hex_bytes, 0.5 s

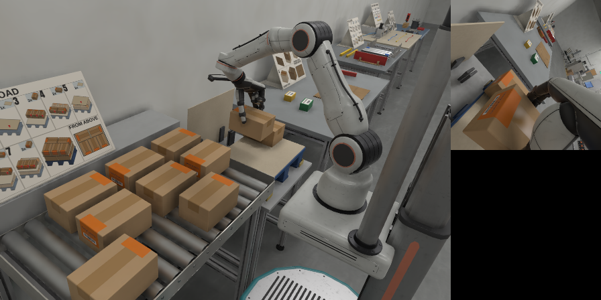R 176 625 1391, 29 94 -19, 57 -1 82, 111, tips 21 0 177, 34 132 179, 10 132 178, -14 61 79, -31 60 72. Base. Camera 816, 5 51 86, 100 -9 0

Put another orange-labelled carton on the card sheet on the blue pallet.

90D7EAA6B81F8097D84A68117F37FF800800800800800800800800800800800800800800800
